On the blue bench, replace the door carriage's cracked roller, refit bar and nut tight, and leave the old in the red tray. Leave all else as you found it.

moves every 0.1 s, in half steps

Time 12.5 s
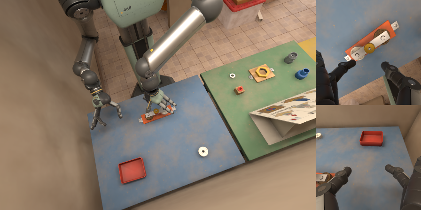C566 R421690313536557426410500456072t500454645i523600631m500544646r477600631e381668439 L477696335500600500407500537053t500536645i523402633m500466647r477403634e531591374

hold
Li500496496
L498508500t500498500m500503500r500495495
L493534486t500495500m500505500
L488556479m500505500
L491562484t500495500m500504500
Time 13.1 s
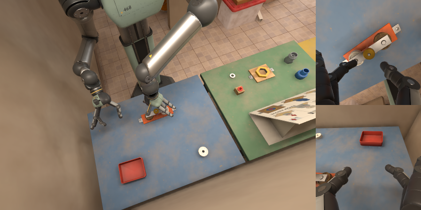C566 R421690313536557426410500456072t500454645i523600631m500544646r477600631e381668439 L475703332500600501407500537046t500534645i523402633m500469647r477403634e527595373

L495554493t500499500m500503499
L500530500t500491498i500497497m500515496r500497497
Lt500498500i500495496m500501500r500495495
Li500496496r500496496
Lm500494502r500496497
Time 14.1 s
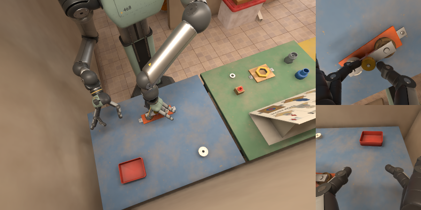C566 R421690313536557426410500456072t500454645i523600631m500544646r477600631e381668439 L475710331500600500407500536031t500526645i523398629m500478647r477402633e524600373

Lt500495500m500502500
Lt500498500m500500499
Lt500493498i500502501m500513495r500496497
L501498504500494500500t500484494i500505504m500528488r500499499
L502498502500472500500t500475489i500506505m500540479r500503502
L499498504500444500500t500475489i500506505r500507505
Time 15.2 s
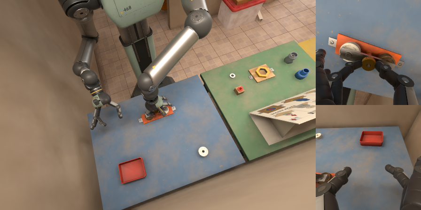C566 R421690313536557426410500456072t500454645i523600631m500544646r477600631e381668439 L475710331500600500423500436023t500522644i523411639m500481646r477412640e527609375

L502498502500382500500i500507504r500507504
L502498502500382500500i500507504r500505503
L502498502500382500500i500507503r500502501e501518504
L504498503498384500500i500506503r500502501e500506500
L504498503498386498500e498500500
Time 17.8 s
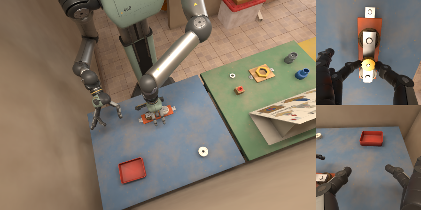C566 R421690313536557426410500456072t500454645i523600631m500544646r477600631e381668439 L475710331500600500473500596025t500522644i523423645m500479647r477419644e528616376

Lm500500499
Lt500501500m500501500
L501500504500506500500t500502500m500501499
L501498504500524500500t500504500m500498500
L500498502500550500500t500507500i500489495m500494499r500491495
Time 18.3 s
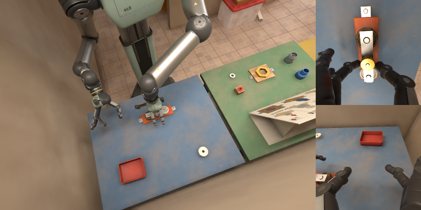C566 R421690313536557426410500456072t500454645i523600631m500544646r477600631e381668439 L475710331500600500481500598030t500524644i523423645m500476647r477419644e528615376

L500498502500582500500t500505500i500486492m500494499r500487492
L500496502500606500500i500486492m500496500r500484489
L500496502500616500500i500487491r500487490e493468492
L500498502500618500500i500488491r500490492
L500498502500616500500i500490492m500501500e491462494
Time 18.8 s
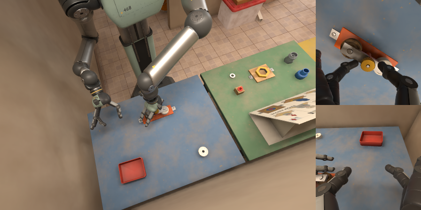C566 R421690313536557426410500456072t500454645i523600631m500544646r477600631e381668439 L474710331500600500576500565040t500529644i523402633m500471647r477400631e527608374

L502496502500616500500
L502496502500618500500
L500498502500618500500r500499499
L500498502500618500500e480462496
L500498502500618500500
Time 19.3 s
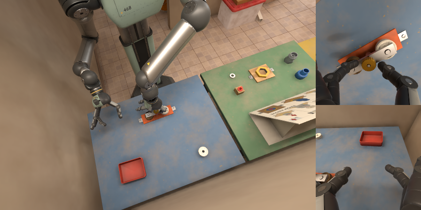C566 R421690313536557426410500456072t500454645i523600631m500544646r477600631e381668439 L474710331500600500592500461040t500529644i523398630m500472647r477398629e523598373

L502496502500616500500e486476497
L502498502500614500500e494494499
L502498502500612502500e502500500
L502498502500610500500e498500502
L502498502498612500500e496498497
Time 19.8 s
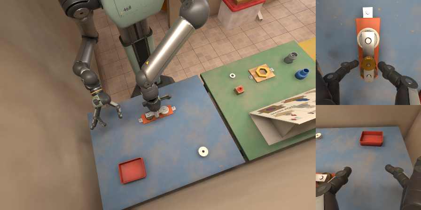C566 R421690313536557426410500456072t500454645i523600631m500544646r477600631e381668439 L475710331500600500522500402040t500529644i523398629m500472647r477397629e522595372

L500498502498614500500e498500500
L502498502500612500500e500502502
L501498504500612500500e500502500
L502498502500612500500e498502500
L502498502500614500500e496500499
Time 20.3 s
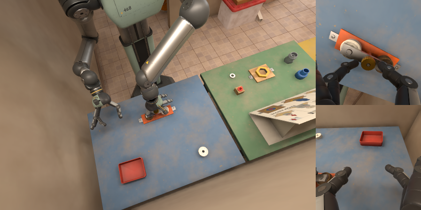C566 R421690313536557426410500456072t500454645i523600631m500544646r477600631e381668439 L475710331500600500419500442040t500529644i523398629m500472647r477397629e522595372

L502498502500612500500e496500499
L500498502498612500500e498500500
L499500504500606500500e500510500
L501498504500590500500e508516502
L502498502500562500500e506516501
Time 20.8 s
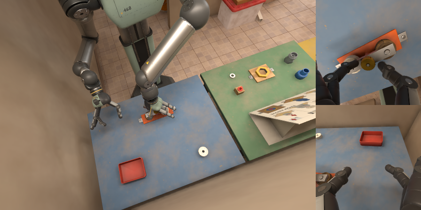C566 R421690313536557426410500456072t500454645i523600631m500544646r477600631e381668439 L475710331500600500403500524040t500529644i523398629m500472647r477397629e522596373

L502498502500528500500
hold
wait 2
Lt500498500m500503500
L500500500t500496500m500505500
hold
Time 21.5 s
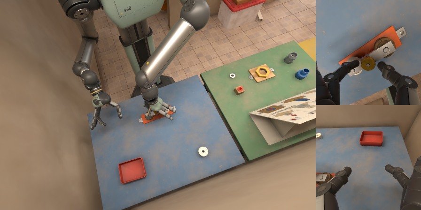C566 R421690313536557426410500456072t500454645i523600631m500544646r477600631e381668439 L475710331500600500407500536036t500528644i523398629m500474646r477397629e522597373

Lt500496500m500505500
Lt500496500m500505500
Lt500496500m500505500
Lt500496501m500499500
L501498504500496502500t500501501m500501500
L501498504500476502500t500497499i500501501m500508497r500502501
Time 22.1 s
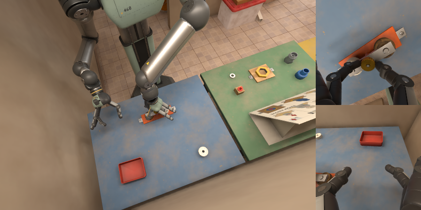C566 R421690313536557426410500456072t500454645i523600631m500544646r477600631e381668439 L475710331500600500406500535028t500523645i523398629m500477647r477397629e523597373

L502500502500450500500t500493497i500504504m500516495r500506505
L502500502500420500500t500489496i500506505m500520493r500506505
L501498504500394500500i500506505m500518494r500506505
L501498504500384500500t500489497i500506505m500518494r500506505
L499498504500382500500t500489496i500507505r500507505
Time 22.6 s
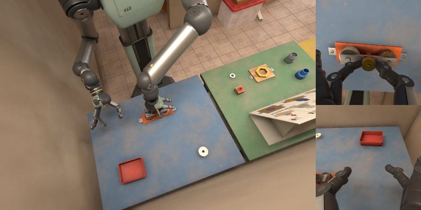C566 R421690313536557426410500456072t500454645i523600631m500544646r477600631e381668439 L475710331500600500405500468025t500523645i523404634m500480646r477404634e526605374

L499498504500384500500r500507504
L501500504500382500500i500507504r500507504
L501500504500382500500i500507504r500507504
L501500504500384500500i500507504r500507504
L501500504500384500500i500507504r500507504
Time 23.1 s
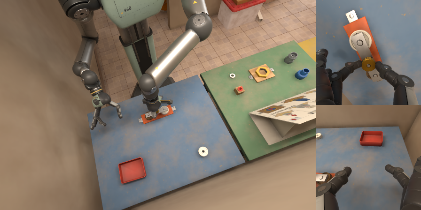C566 R421690313536557426410500456072t500454645i523600631m500544646r477600631e380668439 L475710331500600500496500400025t500523644i523414641m500480646r477415641e528614376

L502500502500388500500i500506503m500517494r500507503e494510501
L502500502500386500500e494498499
L502498502500388500500e496502499
L502498502500386500500i500503501r500501501e496502499
L502500502500386500500e496500499
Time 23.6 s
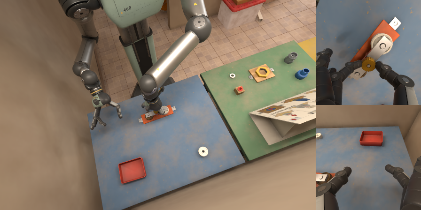C566 R421690313536557426410501456072t500454645i523600631m500544646r477600631e381668439 L474710331500600500585500447025t500523644i523420644m500480646r477422644e528616376

L502500502500386500500e496498499
L501498504500388500500e498500500
L503498505500388500500e500502500
L503500505500386500500e498496498
L503500505500388500500
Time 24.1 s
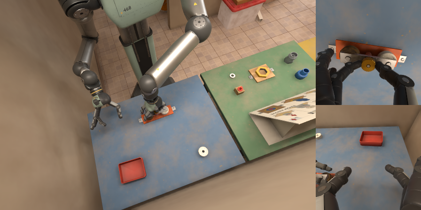C566 R421690312536557426410501456072t500454645i523600631m500544646r477600631e381668439 L474710331500600500588500548025t500522644i523422645m500480646r477422645e528615376

L503498505500388500500e498502500
L503498505500386500500e496494497
L503500505500388500500
L501500504500394500500e498508502
L503498505500410500500e496496497
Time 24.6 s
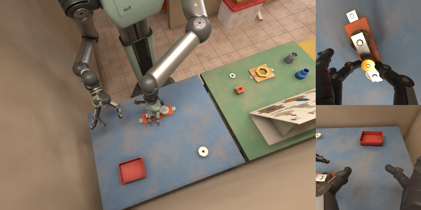C566 R421690313536557426410501456072t500454645i523600631m500544646r477600631e381668439 L474710331500600500504500600025t500522644i523422645m500479646r477422645e528616376

L503498505500434500500
L503500507500468500500
hold
hold
L501498504500500500500
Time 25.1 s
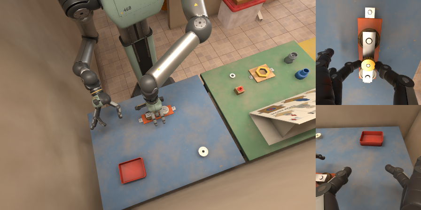C566 R421690312536557426410500456072t500454645i523600631m500544646r477600631e381668439 L474710331500600499473501596025t500522644i523422645m500479646r477422645e528616377

hold
hold
hold
L502498502500500500500
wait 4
L503498505500502500500t500494498m500510497
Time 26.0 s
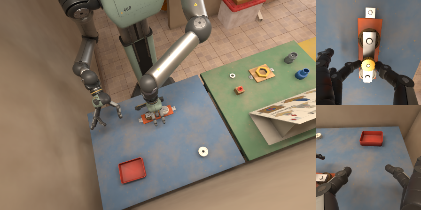C566 R421690313536557426410500456072t500454645i523600631m500544646r477600631e381668439 L474709331500600499473501596025t500522644i523422645m500480646r477422645e528616377

L503500507t500499500m500501500
L503500507502502500500t500501500m500499500
L503500505502506500500
L502500502500524500500t500502500
L502498502500548500500t500502500m500500499
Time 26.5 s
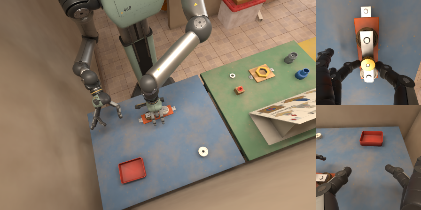C566 R421690313536557426410500456072t500454645i523600631m500544646r477600631e381668439 L475710331500600500481500598028t500523644i523422645m500477647r477422645e528616376

L499496504500580500500t500505500m500497500
L498496502500606500500t500506500i500488494m500494499r500488494
L500498502500616500500i500486492m500494500r500486492e490466490
L500498502500618500500i500486492m500497500r500486492
L500498502500616500500i500487491r500488492
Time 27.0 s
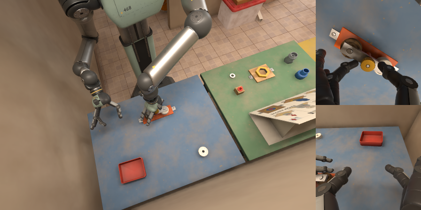C566 R421690313536557426410500456072t500454645i523600631m500544646r477600631e381668439 L474710331500600500576500566040t500529644i523409638m500471646r477408638e527609375

L502496502500616500500i500490493m500501500r500488491
L502496502500620500500t500500501i500491493e487460493
L500498502500620502500i500494495
L500498502500616502500
L502498502500616500500r500499499e480462496
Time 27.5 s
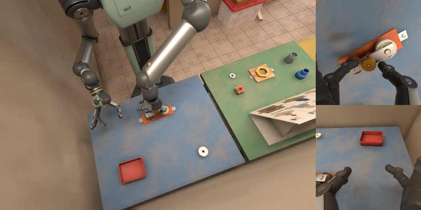C566 R421690313536557426410501456072t500454645i523600631m500544646r477600631e381668439 L475710331500600500592500461040t500530645i523398630m500472647r477398630e524599373

L502496502500614500500r500499499e481470494
L502496502500614500500e490486498
L500498502498612500500e498498502
L502500502498612500500r500498498e498504498
L502498502500612500500e498502500
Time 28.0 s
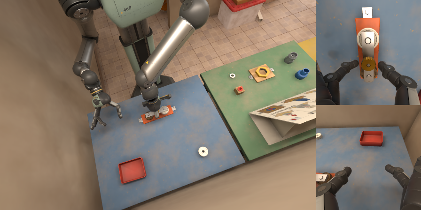C566 R421690313536557426410500456072t500454645i523600631m500544646r477600631e381668439 L475710331500600500511500401040t500530645i523398629m500472647r477399631e522595372

L502498502500612500500e498500500
L500498502500612500500e498502502
L500498502500612500500e498506500
L500498502500614500500e498502502
L502498502500612500500e496500499
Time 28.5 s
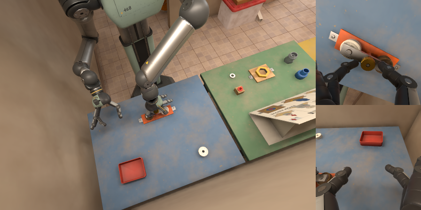C566 R421690313536557426410500456072t500454645i523600631m500544646r477600631e381668439 L475710331500600500426500433040t500530645i523398629m500472647r477399631e522595372

L502498502500612500500e498502500
L502498502498612502500e504498501
L501500504500604502500e502504498
L502498502500588500500e500508500
L502498502500562500500e504514501
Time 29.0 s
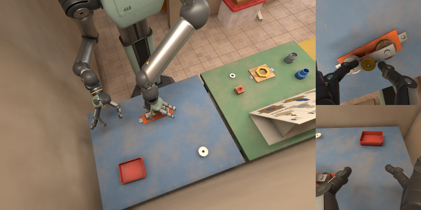C566 R421690313536557426410500456072t500454645i523600631m500544646r477600631e381668439 L475710331500600500403500524040t500530645i523398629m500472647r477399631e522596372

L502498502498530500500
hold
L502498502500500500500
hold
hold
Lt500496500m500503500r500498498
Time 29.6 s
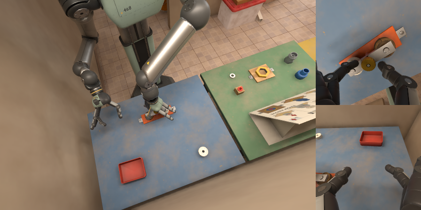C566 R421690313536557426410500456072t500454645i523600631m500544646r477600631e381668439 L475710331500600500407500536040t500529645i523398629m500472647r477399631e523597373

L499498504500498500500t500494500m500505500
hold
Lt500494500m500505500r500498498
Lt500494500m500505500
Lt500494500m500505500
Lt500498499m500503499
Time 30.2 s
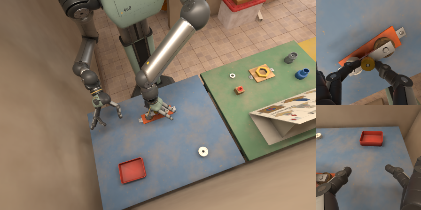C566 R421690313536557426410500456072t500454645i523600631m500544646r477600631e381668439 L475710331500600500407500536027t500522646i523398629m500477647r477400632e523597373

L502498502500496500500t500494498i500503503m500510497r500499499
L502498502500476500500t500490496i500506505m500517494r500503502
L502498502500450500500t500488495m500518493r500506505
L502498502500420500500t500487495i500506505m500518493r500507505
L502498502498396500500i500506505r500505503
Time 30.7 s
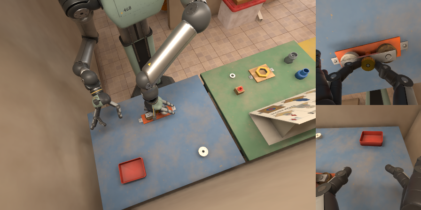C566 R421690313536557426410500456072t500454645i523600631m500544646r477600631e381668439 L475710331500600500401500490024t500521645i523404635m500479646r477408638e524600373

L501498504498386500500i500507505m500518494r500504503
L503498505500382500500i500507505r500506504
L503498505500382500500i500507504r500507504
L503500505500382500500i500507504r500503502
L503500505500384500500t500487496m500517494r500502501
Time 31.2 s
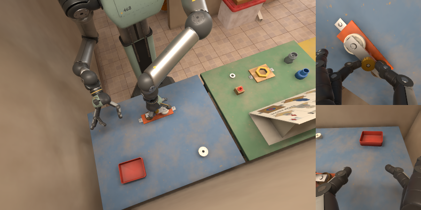C566 R421690312536557426410500456072t500454645i523600631m500544646r477600631e381668439 L475709331500600500464500407024t500522645i523414641m500480646r477414642e527610375

L501498504500384500500i500506503r500502501
L501498504500384500500r500502501
L503500505500384500500i500504502r500502501e499514504
L501500504500384500500i500504502r500502501e496498499
L501498504500384500500
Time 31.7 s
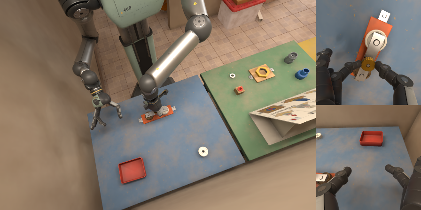C566 R421690313536557426410500456072t500454645i523600631m500544646r477600631e381668439 L475709331500600500566500425024t500522645i523420644m500479646r477417643e528615376

L501498504500384500500e498502500
L501500504500388500500e498496500
L501500504500390500500e498496500
L501498504500388500500e498498500
L501498504500388500500e498500500
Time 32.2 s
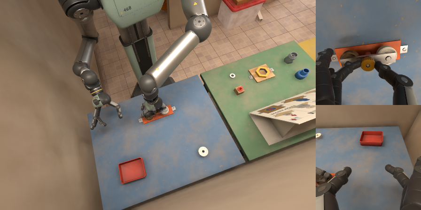C566 R421690313536557426410501456072t500454645i523600631m500544646r477600631e381668439 L475709331500600500598500521024t500521645i523422645m500479646r477418644e528615376

L501500504500388500500e498498500
L501500504500388500500e496500499
L501498504500386500500e498500500
L501498504500386500500e498498500
L501500504500390500500e502502502
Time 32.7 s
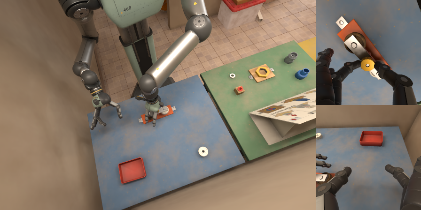C566 R421690313536557426410500456072t500454645i523600631m500544646r477600631e381668439 L475709331500600500530500595024t500521645i523422645m500478646r477418644e528615376

L501500504500394500500e500504502
L501498504500412500500e498502500
L502500502500438500500
L502500502500470500500
hold
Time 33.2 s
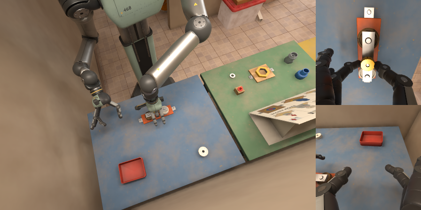C566 R421690313536557426410500456072t500454645i523600631m500544646r477600631e381668439 L474709331500600500473500596024t500521645i523422645m500478646r477418644e528616376

hold
Lt500491497m500515495r500501500
L504498501500502500500t500497499m500506499
Lt500501500m500500501r500499500
L502500502498504500500m500499500r500499500
L502500502498524500500m500499500
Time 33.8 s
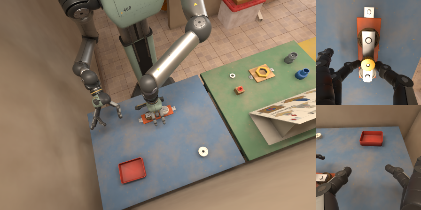C566 R421690313536557426410500456072t500454645i523600631m500544646r477600631e381668439 L475709331500600500475500597027t500522645i523422645m500477647r477417643e528616376

L502498502500550500500t500501500m500499500
L500498502500580500500t500502500m500497500e493474492
L500498500500606500500t500508500i500493496m500494500r500494497
L500496502500616500500i500486492r500490493
L499496504500616500500t500505500i500481488m500497500r500490493
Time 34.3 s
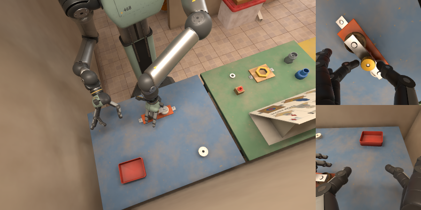C566 R421690313536557426410500456072t500454645i523600631m500544646r477600631e381668439 L475709331500600500551500586038t500528645i523416642m500472647r477412641e527610375

L500498502500616500500i500485490r500488491e489464494
L500498502500618500500i500489492m500501500r500487490
L500496502500620500500i500493494
L500496502500620500500
L502498502500616500500r500497497e481460494
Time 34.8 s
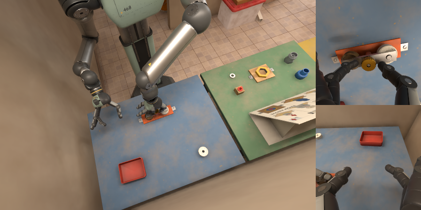C566 R421690313536557426410500456072t500454645i523600631m500544646r477600631e381668439 L474709331500600500600500504040t500530645i523400631m500472647r477400631e524600373

L502498502500616500500i500498499
L500498502500616500500e488476498
Re502504498 L502498502500614500500r500497497e498496500
L501498504500610500500e500504498
L502496502500612500500e498500500
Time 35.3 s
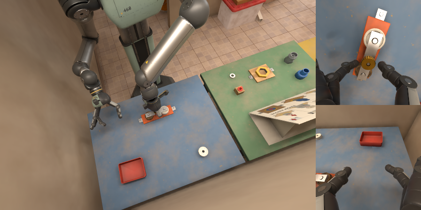C566 R421690312536557426410500457072t500454645i523600631m500544646r477600631e381668439 L475709331500600500551500414040t500530645i523397629m500472647r477401632e522595372

Re500500500 L501502506500614500500e498502500
L500498502500614500500e496500499
L500496500500612500500e496502499
L501502504500612500500e498506498
R502496502 L502496502500612502500e502498500
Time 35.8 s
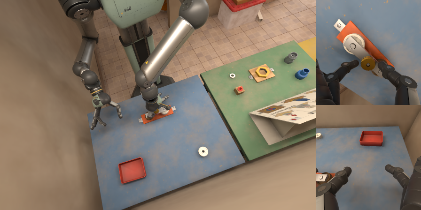C566 R421690313536557426410500456072t500454645i523600631m500544646r477600631e381669439 L475709331500600500441501419040t500530645i523397629m500472647r477400632e522595372

L502498502500612500500e498502500
Re502500500 L501500504498612500500e498502500
L499498504500612500500e498502500
Re504494501 L502496502500604500500e500504500
L501500504500588500500e506516501
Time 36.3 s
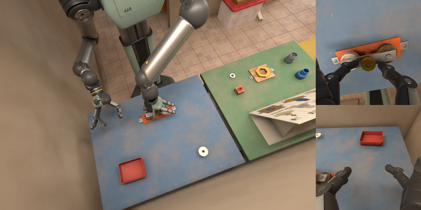C566 R421691313536557426410500456072t500454645i523600631m500544646r477600631e381669439 L475710331500600500400500500040t500530645i523397629m500472647r477400632e522595372

L502498500498562502500e508512500
L501500504500530500500
L502496502
L500498502500500500500
hold
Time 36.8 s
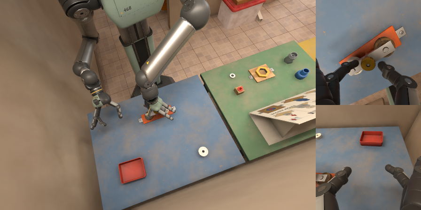C566 R421690313536557426410500456072t500454645i523600631m500544646r477600631e381668439 L475709331500600500407500537040t500530645i523397629m500472647r477400632e523596373

Lt500496500m500504500r500497497
L502500502t500494500m500506500
L502500502500498500500
Lt500494500m500506500r500497497
Lt500494500m500506500
Lt500494500m500501500
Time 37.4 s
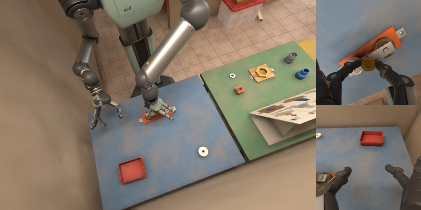C566 R421690313536557426410500456072t500454645i523600631m500544646r477600631e381668439 L475710331500600500407500536028t500524645i523397629m500478647r477401632e522597373

Lt500496498i500501501m500507497r500497497
Lt500492497i500504503m500514495r500500499
L502498502500490500500t500489495i500506505m500521492r500503503
L502498502500468500500i500506505m500519493r500505504
L502498502498438500500t500488496i500506505m500519493r500505504
L502496502498408500500i500506505r500505504
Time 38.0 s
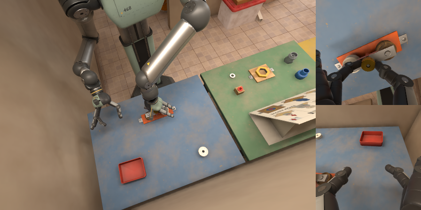C566 R421690313536557426410500456072t500454645i523600631m500544646r477600631e381668439 L475710331500600500401500511025t500522645i523404634m500479646r477406637e524599373

L502498502500390500500i500507505
L502498502500382502500i500507505r500503502
L502498502500380500500i500504503
L501498504500382500500i500504502r500502501
L501498504500382500500i500501501r500502501
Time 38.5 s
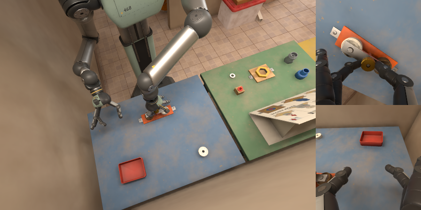C566 R421690313536557426410500456072t500454645i523600631m500544646r477600631e381668439 L475709331500600500443500418025t500522645i523411640m500479646r477411640e527609374

L501498504500382500500r500503502
L501500504500382500500i500502501r500504502
L501498504500386500500i500501501e499518504
L501498504500388500500e494506499
L502500502500388500500i500501500r500503501e496500499
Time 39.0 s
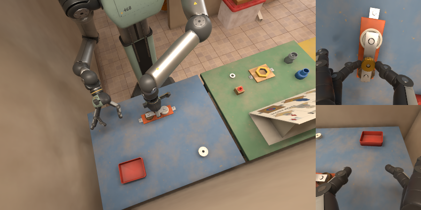C566 R421690313536557426410500456072t500454645i523600631m500544646r477600631e381668439 L475709331500600500536500407025t500522645i523413641m500479646r477416642e528615376

L502498502500388500500i500499500r500504502e498500500
L502498502500390500500e496502499
L502498502500388500500i500502501r500504502e496502499
L502498502500386500500e496502499
L502498502500382500500e498500500
